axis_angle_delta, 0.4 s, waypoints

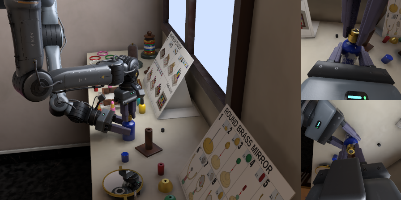R 311 -61 101, 0 0 -100, 79 61 0, 26. L 311 -60 51, 93 -28 -25, -30 -96 -1, 50. Base. Camera 218 -1304 799, 13 88 -45, 99 -15 -1

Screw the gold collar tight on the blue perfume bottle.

right position: 0.0 0.1 -0.1; rotation: 0.01 -0.01 -1.00 50.9; gripper: 0.0
left position: 0.1 -0.1 0.0; rotation: -0.68 0.73 0.07 0.6; gripper: 4.0
